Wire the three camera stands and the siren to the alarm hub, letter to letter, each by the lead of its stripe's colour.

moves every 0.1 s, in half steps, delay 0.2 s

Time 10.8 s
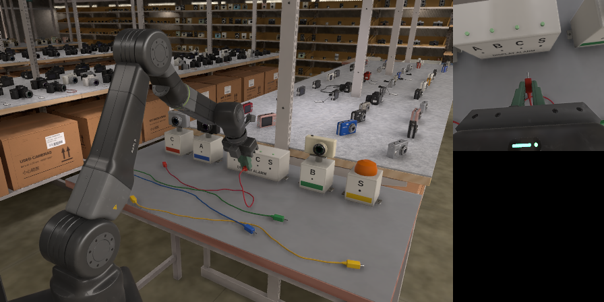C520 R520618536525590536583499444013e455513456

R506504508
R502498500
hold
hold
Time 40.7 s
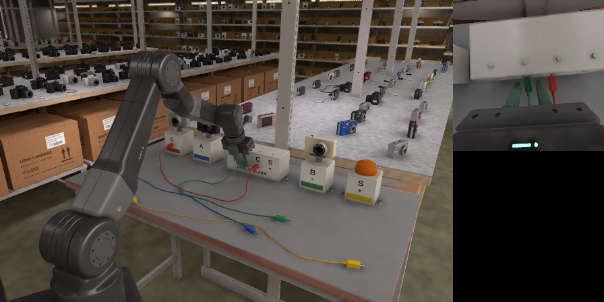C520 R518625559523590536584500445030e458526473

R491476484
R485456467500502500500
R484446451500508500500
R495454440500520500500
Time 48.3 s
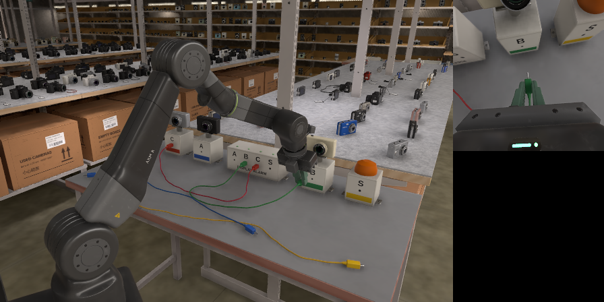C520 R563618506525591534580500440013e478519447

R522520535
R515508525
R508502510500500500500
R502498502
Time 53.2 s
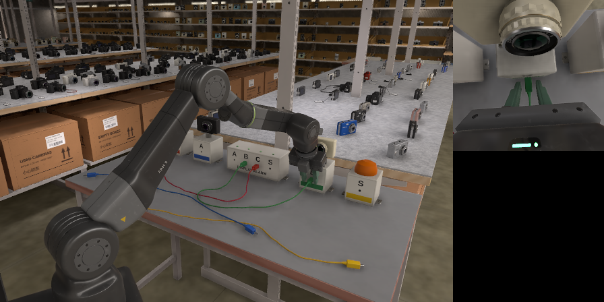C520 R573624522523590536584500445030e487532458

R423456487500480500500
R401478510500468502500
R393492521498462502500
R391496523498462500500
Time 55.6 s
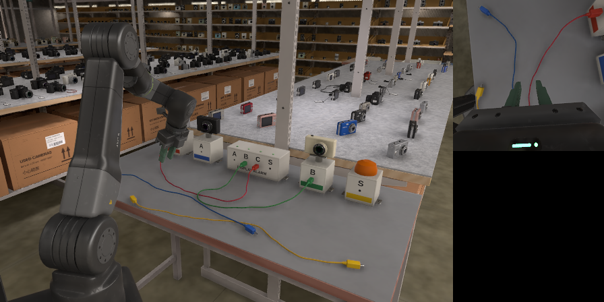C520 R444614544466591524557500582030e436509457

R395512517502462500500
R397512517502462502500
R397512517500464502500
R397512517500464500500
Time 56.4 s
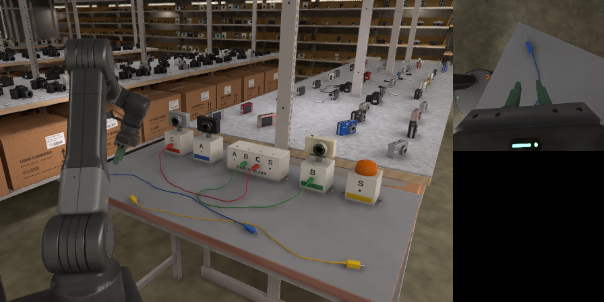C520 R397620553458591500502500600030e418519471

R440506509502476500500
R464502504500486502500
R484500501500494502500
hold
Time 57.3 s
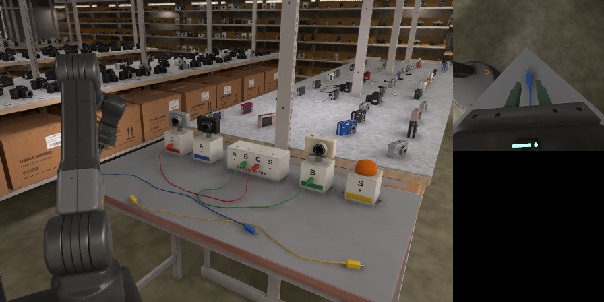C520 R377623557459591490476500597030e408528479

hold
hold
R502498498
hold
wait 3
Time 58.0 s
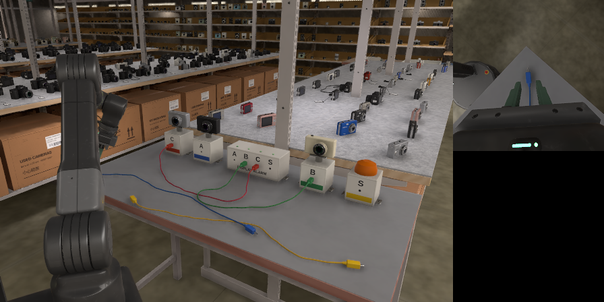C520 R377623557459591490476500597030e408528479

hold
R496510498
R490524496500498500500
R486540493
R482548493
R484542493500498500500
R490528496
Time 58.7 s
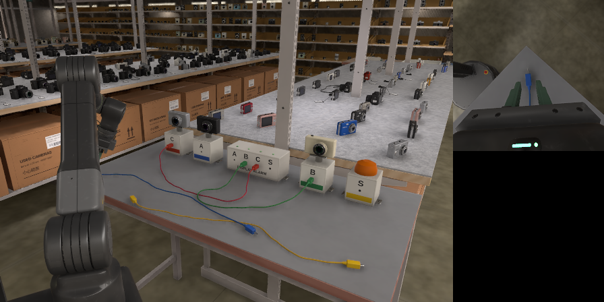C520 R375628556459591489475500597030e406530480

R496514498
hold
R500498498
R500498498500500500470
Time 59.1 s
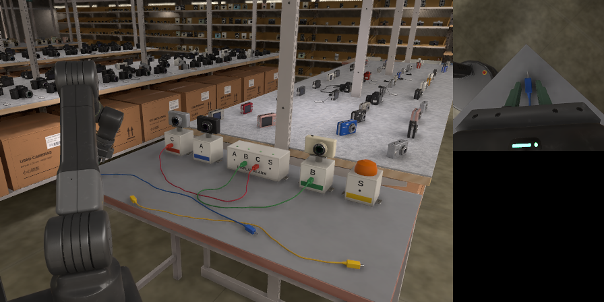C520 R373635556459591489474500597030e404533482

hold
hold
hold
hold
hold
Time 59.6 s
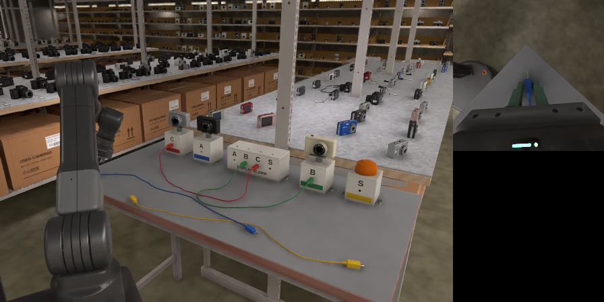C520 R373635556459591489474500597014e404533482

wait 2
R506484498502504500500
R510468500502508500500
R520444503500514500500
R530430505498520500500
R540436508500528500500
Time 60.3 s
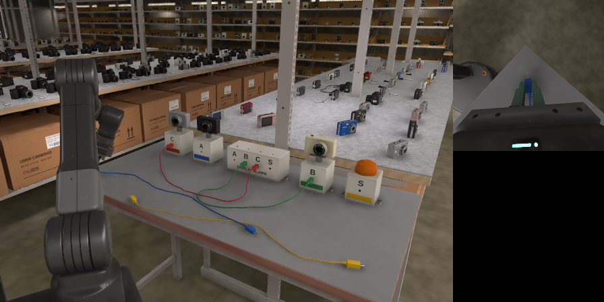C520 R374632556459591491477499597013e405531481

R546458508500534500500
R548480510500538500500
R548492510500538500500
R548496510500538500500
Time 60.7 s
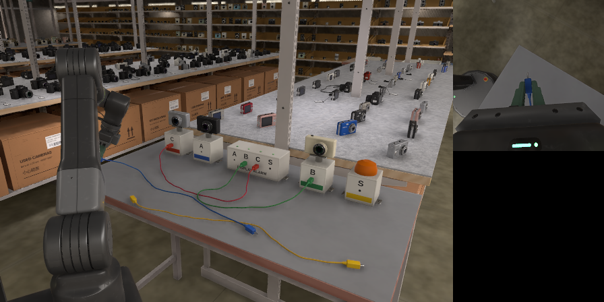C520 R382619558458591499497500600013e411524475

R546498508500538498500
R548498508500538498500
R548498508502536500500
R548498508502536500500
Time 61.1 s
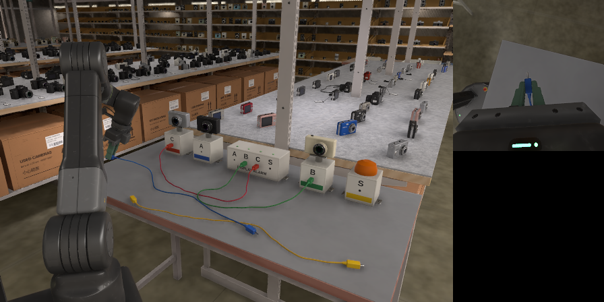C520 R392618560459591511527500596013e415520472

R548498510500538500500
R548498510500538500500
R550498508500538500500
R550496508500538498500
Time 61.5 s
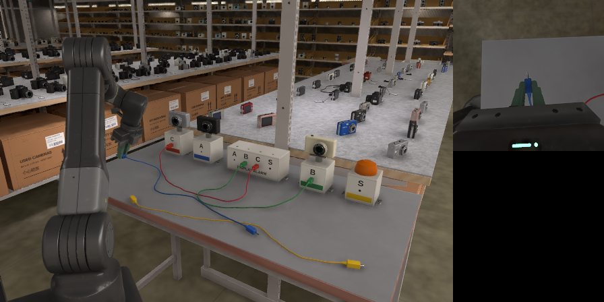C520 R403618563464591523553500585013e419517469

R548496508500538498500
R548498508500538500500
R550498506502536500500
R550498506502536500500
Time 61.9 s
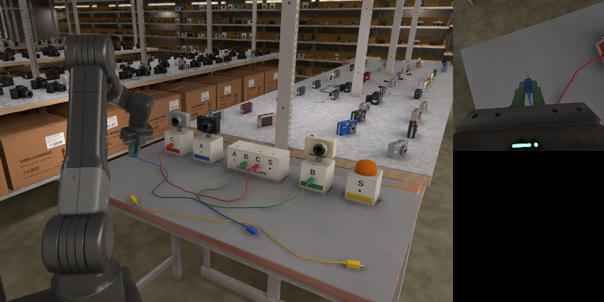C520 R413618565473591532575500566013e421516467

R550498508500538500500
R550498508500538500500
R550498506500538498500
R550496506500538498500
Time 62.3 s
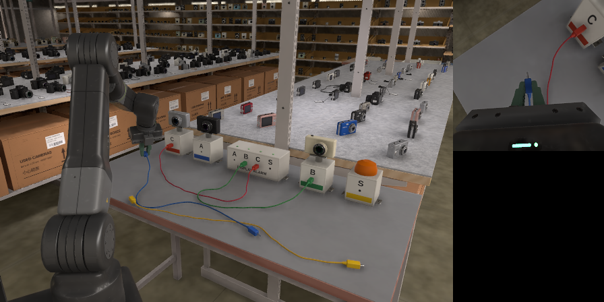C520 R424618567482591539591500542013e423515466

R548498506500538500500
R550498506502538500500
R552498504502538500500
R550498504500538500500
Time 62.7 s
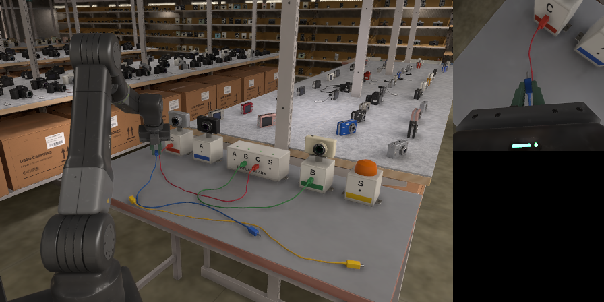C520 R435618569494591542599500514013e425515466

R550498504500538500500
R550496504500536498500
R550496504500536498500
R550498504500538500500
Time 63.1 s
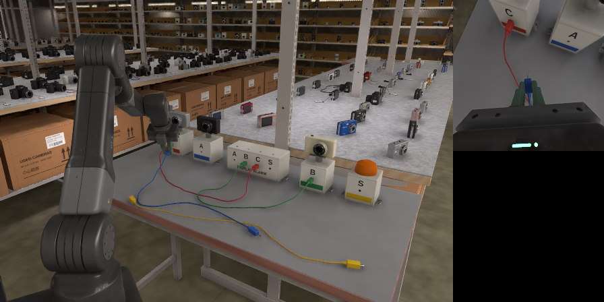C520 R447618570506591542599500485013e427516468

R550500506500538500500
R551508514502534500500
R553518524502528500500
R546530536500516500500
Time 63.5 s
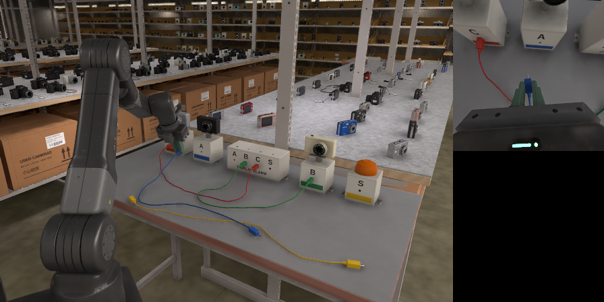C520 R458617572518591538590500457013e429519471

R536534544500506498500
R526524537
R517510527
R507500512
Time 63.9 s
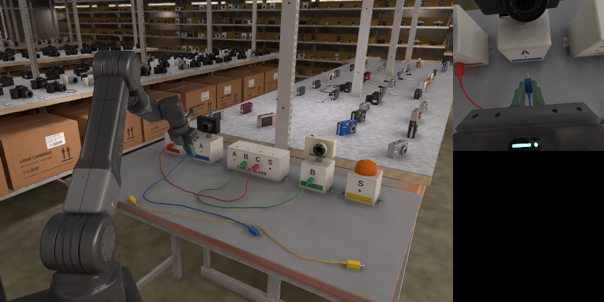C520 R468624580524591535584500445013e433527480

hold
hold
hold
hold
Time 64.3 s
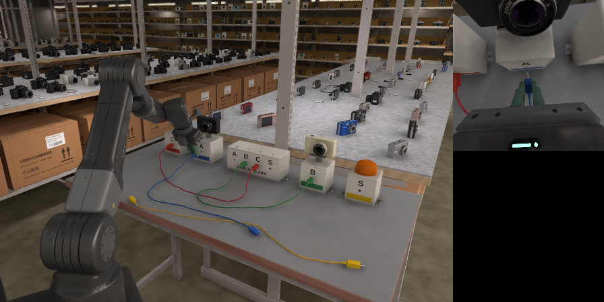C520 R470625584524590536584499445013e434531483

hold
hold
R498498496
hold
R498496498
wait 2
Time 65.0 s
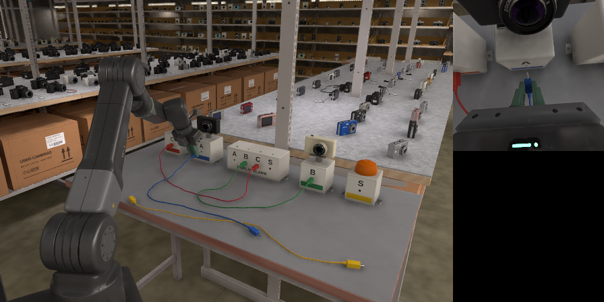C520 R470625583524590536584499445013e434530483

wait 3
R504498502500500502500
R508498508
R509500512
R509498512
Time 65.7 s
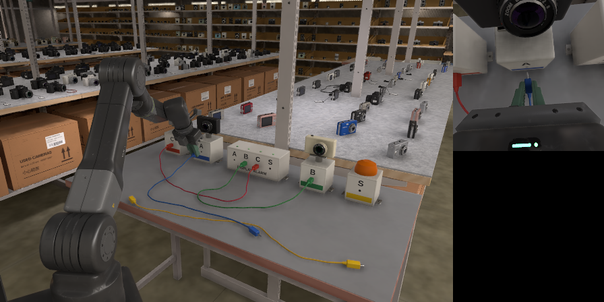C520 R471625584523591535584500445013e434531483

R509496512
R509496512
R511498517502500498500
R513498519
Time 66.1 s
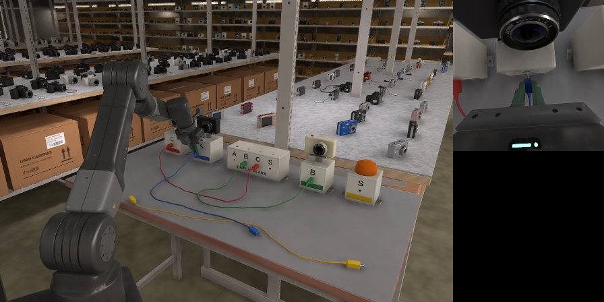C520 R472625587523591535584500445013e435533486

R513498519506500498500
R513498519
R513498519
hold
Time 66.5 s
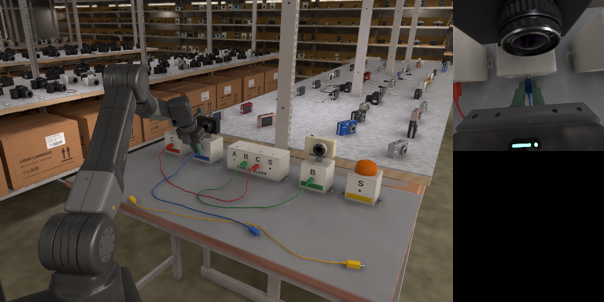C520 R473625588523591534583500445013e436536487

hold
hold
R515498521508498496500
R517498523508498494500
hold
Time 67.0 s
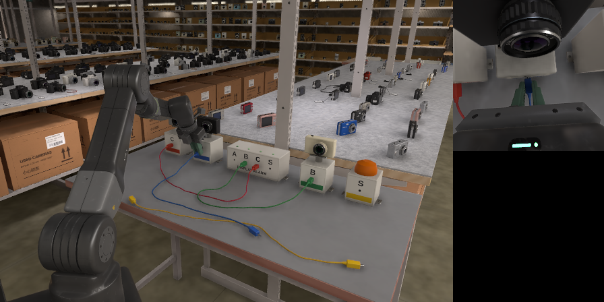C520 R473625589523591534583500445013e436536488

R515498523508500496500
hold
hold
R509498512506500498500
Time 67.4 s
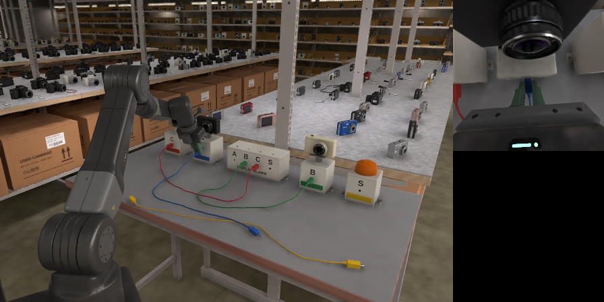C520 R474625589523591535584499445013e436536488

R504498504
R500498498504500500500
R498496494
R498496494500500500500
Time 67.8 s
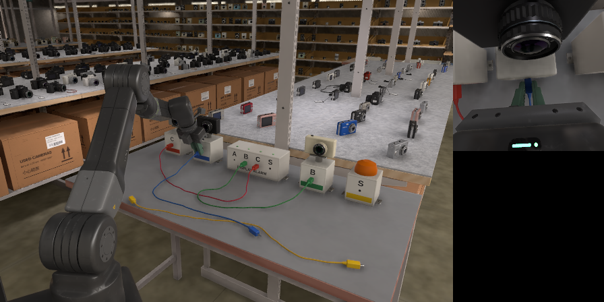C520 R474625589524590536583500445013e436536488

hold
hold
R498496494500500500517
hold
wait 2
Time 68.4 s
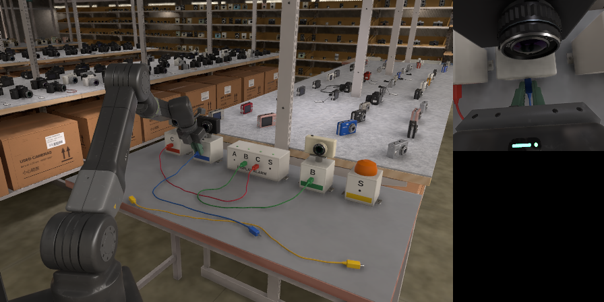C520 R474625589523590536584500445013e436535487

hold
hold
hold
hold
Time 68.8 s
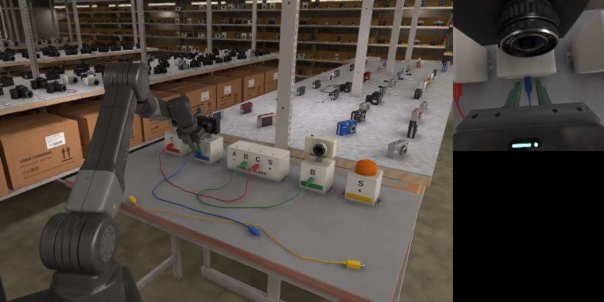C520 R473625588523590536584500445030e436534486

hold
R494488492
R491476482
R486456463500504500500
R486444445500508500500
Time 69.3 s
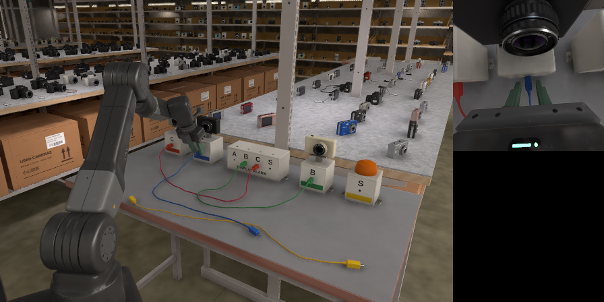C520 R473624588523590536584500445030e435534486

R503456428500520500500
R524478419500532500500
R534490417498536500500
R536492420498538500500
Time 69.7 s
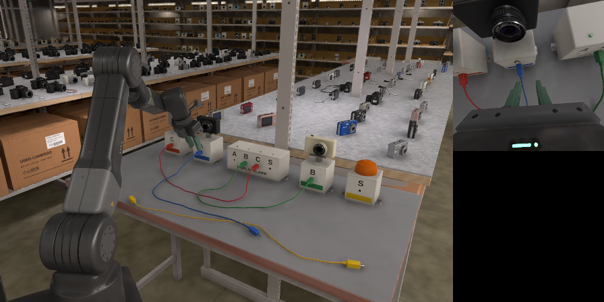C520 R472615575527590533577500436030e434524476

R536492420500538500500
R536494420500538500500
R536494418500538500500
R536494418500538500500
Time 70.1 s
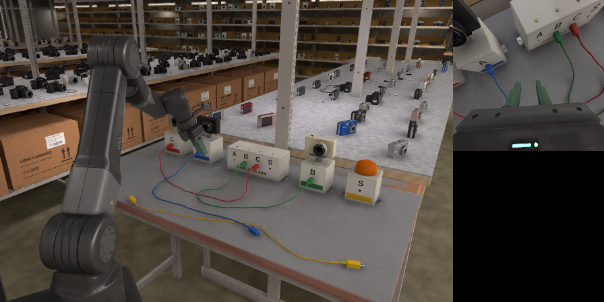C520 R480613557535591524556501417030e435516468

R536494418498536500500
R534496419498536500500
R534496419500538500500
R534496419500538500500
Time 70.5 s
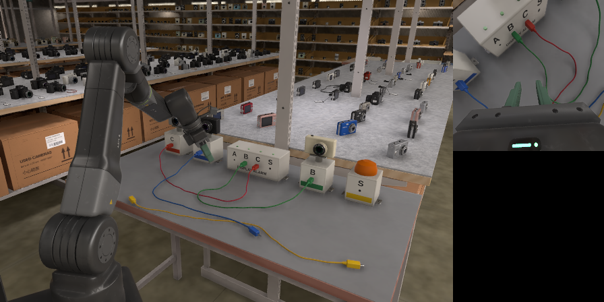C520 R488612540540591513530500405030e437511460

R534500417498536500500
R534502417498536500500
R534504419500538500500
R534506419500538500500
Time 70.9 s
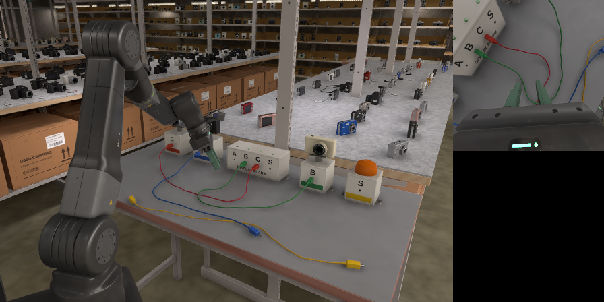C520 R496612522542591501502500400030e439508453

R532508417500538500500
R532510417498538500500
R532512419498536498500
R532514419500536498500
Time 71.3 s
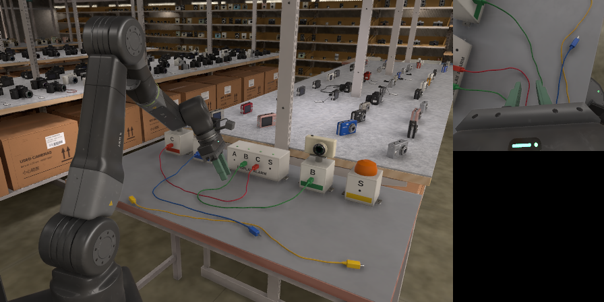C520 R503614504540591489473500404030e442506448

R532514417500536500500
R532516419500538500500
R530516419500538500500
R530516421500536500500
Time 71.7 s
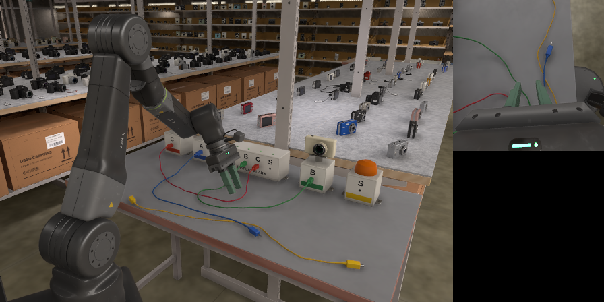C520 R510617486536591478447500415030e446505445

R527514425500534500500
R523512435498530500500
R516508453498522500500
R509506470500514500500
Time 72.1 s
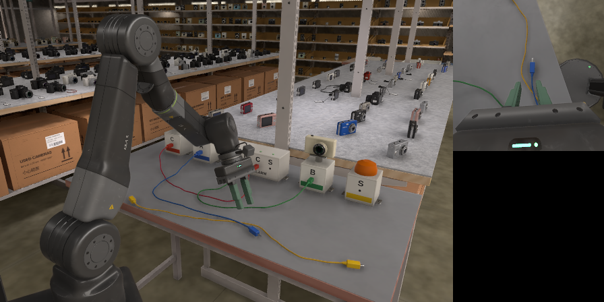C520 R517621470528591469426500433030e452505442

R503502484
hold
hold
R500498500
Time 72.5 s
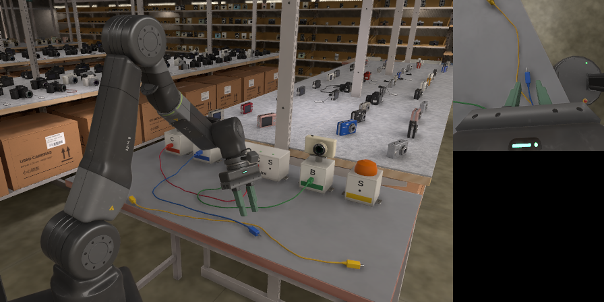C520 R519622464525591467420500440030e454505441

hold
hold
hold
R500500500
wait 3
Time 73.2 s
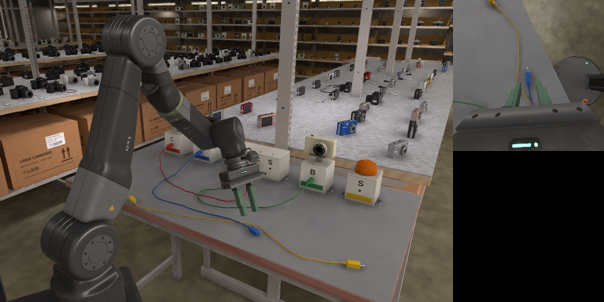C520 R519622465525591466420500439030e454506441

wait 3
R502510494
R506524490
R511540486
R511550484500498500500
R509544484
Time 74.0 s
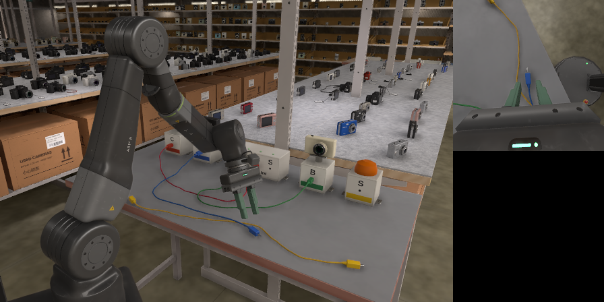C520 R520625464525591466420500439030e456506442

R507530488
R502514494
hold
hold
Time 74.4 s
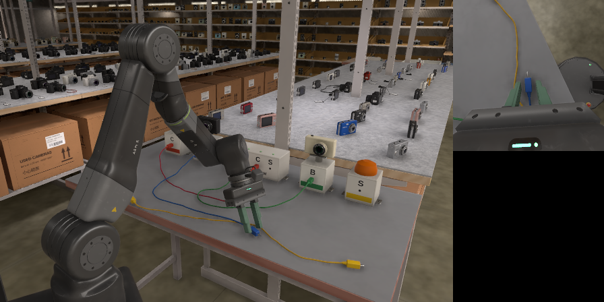C520 R522634461525591466421500439030e461510446

R500498498500500498470
R500498498
hold
hold
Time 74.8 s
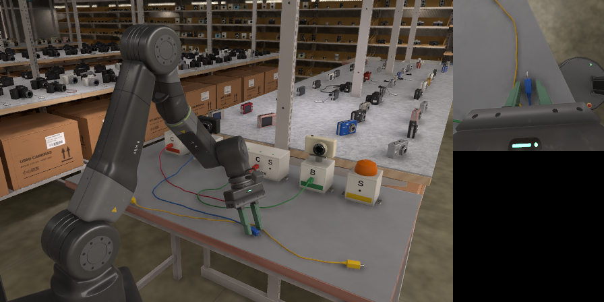C520 R522635461526591466421500439030e462510446

hold
hold
hold
hold
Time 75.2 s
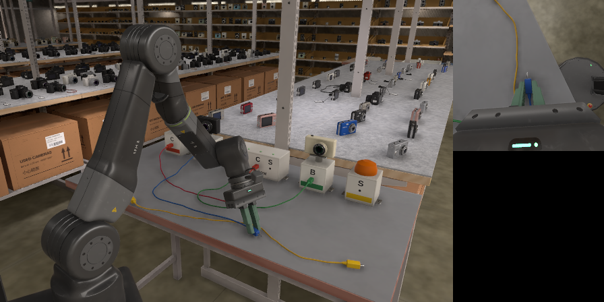C520 R522635461526590466421500439013e461510446

R498486502500498500500
R496470508500496500500
R493448518500490500500
R493432530500482500500
R488436544500474500500
R486454553500466500500
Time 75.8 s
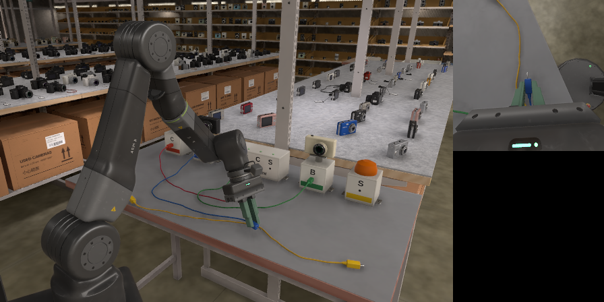C520 R521629463527590467424500436013e458508443

R485476559500464500500
R485492559500464500500
R485498559500464500500
R483498557500462500500
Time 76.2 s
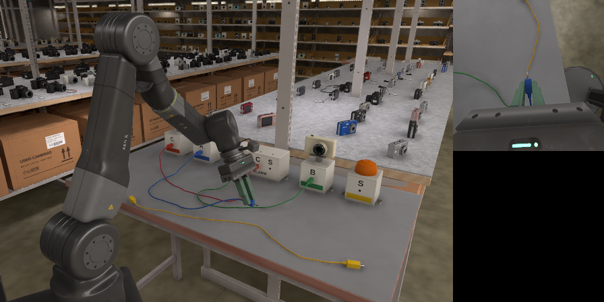C520 R519618474534590475441500419013e451504441

R483498557500462500500
R483498557502464500500
R485498559502464500500
R485498557500462500500
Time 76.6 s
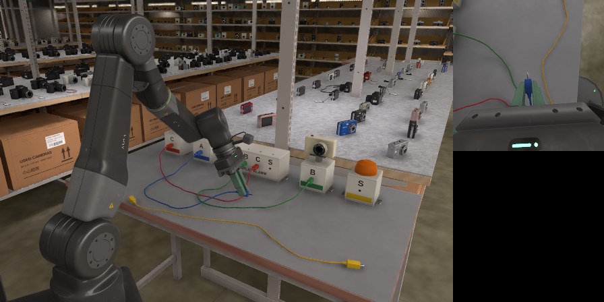C520 R515618488540590485466499406013e448505443

R483498557500462500500
R483498557502464498500
R481498559502464498500
R481498557500464500500
